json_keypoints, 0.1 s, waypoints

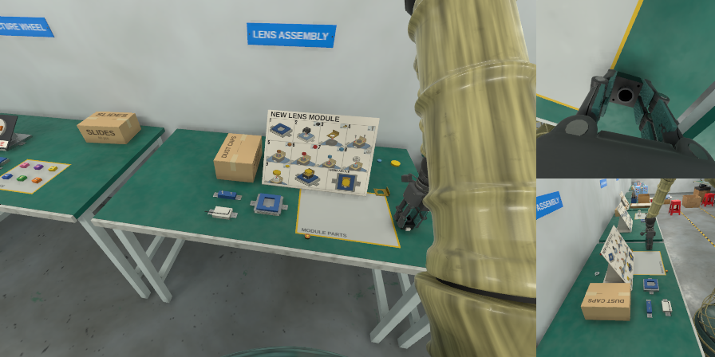R 520 -610 37, 0 0 -100, -25 -97 0, 39. Base. Camera 133 -23 667, 73 -19 -65, -25 -97 0
{"arm": {"points": [519.4, -609.6, 157.0, 527.4, -581.0, 37.0, 512.3, -638.5, 37.0]}, "base": [0.0, 0.0, 0.000]}

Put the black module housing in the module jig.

{"arm": {"points": [528.2, -590.4, 214.5, 535.1, -565.9, 94.6, 522.0, -613.8, 94.3]}}
